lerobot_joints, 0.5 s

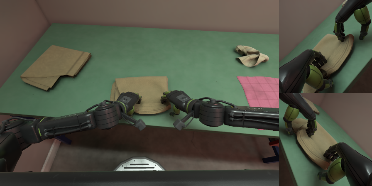R joints 58 62 -97 133 8 -47 73, 372 -131 854, 13 15 -98, 87 46 19, 50, tips 15 14 124, 21 78 126, 4 78 125, -12 78 122, -28 81 109. L joints 37 35 -75 128 6 -74 62, 370 18 849, 13 -12 -98, -90 40 -17, 51, tips 15 -14 124, 21 -82 124, 4 -77 125, -13 -78 122, -28 -81 109. Torso joints 443. Base. Head -1 57. Camera 92 -2 1399, 55 0 -84, -1 -100 0
{"right_j1.pos": 57.5, "right_j2.pos": 61.9, "right_j3.pos": -97.1, "right_j4.pos": 132.6, "right_j5.pos": 8.1, "right_j6.pos": -47.0, "right_j7.pos": 73.0, "right_grip.pos": 52, "right_thumb_x.pos": 14.9, "right_thumb_y.pos": 13.6, "right_thumb_z.pos": 124.5, "right_index_x.pos": 20.5, "right_index_y.pos": 78.1, "right_index_z.pos": 125.6, "right_middle_x.pos": 4.4, "right_middle_y.pos": 78.4, "right_middle_z.pos": 124.8, "right_ring_x.pos": -12.5, "right_ring_y.pos": 77.9, "right_ring_z.pos": 121.7, "right_little_x.pos": -27.9, "right_little_y.pos": 80.6, "right_little_z.pos": 109.5, "left_j1.pos": 36.5, "left_j2.pos": 34.6, "left_j3.pos": -75.3, "left_j4.pos": 127.7, "left_j5.pos": 5.7, "left_j6.pos": -73.6, "left_j7.pos": 62.1, "left_grip.pos": 53, "left_thumb_x.pos": 14.7, "left_thumb_y.pos": -13.7, "left_thumb_z.pos": 124.4, "left_index_x.pos": 20.8, "left_index_y.pos": -81.7, "left_index_z.pos": 124.2, "left_middle_x.pos": 4.2, "left_middle_y.pos": -77.3, "left_middle_z.pos": 125.1, "left_ring_x.pos": -12.6, "left_ring_y.pos": -78.0, "left_ring_z.pos": 121.8, "left_little_x.pos": -27.9, "left_little_y.pos": -80.8, "left_little_z.pos": 109.4, "t1.pos": 443.2, "forward.pos": 0.0, "left.pos": 0.0, "turn_left.pos": 0.0, "pan.pos": -0.5, "tilt.pos": 56.7}

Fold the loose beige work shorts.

{"right_j1.pos": 63.3, "right_j2.pos": 59.2, "right_j3.pos": -98.2, "right_j4.pos": 132.7, "right_j5.pos": 22.6, "right_j6.pos": -53.2, "right_j7.pos": 67.8, "right_grip.pos": 52, "right_thumb_x.pos": 15.2, "right_thumb_y.pos": 13.7, "right_thumb_z.pos": 124.9, "right_index_x.pos": 20.4, "right_index_y.pos": 79.1, "right_index_z.pos": 125.1, "right_middle_x.pos": 4.0, "right_middle_y.pos": 79.3, "right_middle_z.pos": 125.5, "right_ring_x.pos": -12.0, "right_ring_y.pos": 80.1, "right_ring_z.pos": 121.1, "right_little_x.pos": -27.6, "right_little_y.pos": 82.4, "right_little_z.pos": 108.8, "left_j1.pos": 39.7, "left_j2.pos": 31.7, "left_j3.pos": -73.4, "left_j4.pos": 126.7, "left_j5.pos": 16.5, "left_j6.pos": -80.6, "left_j7.pos": 60.3, "left_grip.pos": 53, "left_thumb_x.pos": 14.7, "left_thumb_y.pos": -13.9, "left_thumb_z.pos": 124.5, "left_index_x.pos": 21.0, "left_index_y.pos": -79.3, "left_index_z.pos": 125.0, "left_middle_x.pos": 3.9, "left_middle_y.pos": -79.1, "left_middle_z.pos": 124.9, "left_ring_x.pos": -12.0, "left_ring_y.pos": -79.5, "left_ring_z.pos": 121.2, "left_little_x.pos": -27.8, "left_little_y.pos": -81.2, "left_little_z.pos": 109.4, "t1.pos": 443.2, "forward.pos": -0.1, "left.pos": 0.0, "turn_left.pos": 0.0, "pan.pos": -0.5, "tilt.pos": 56.6}
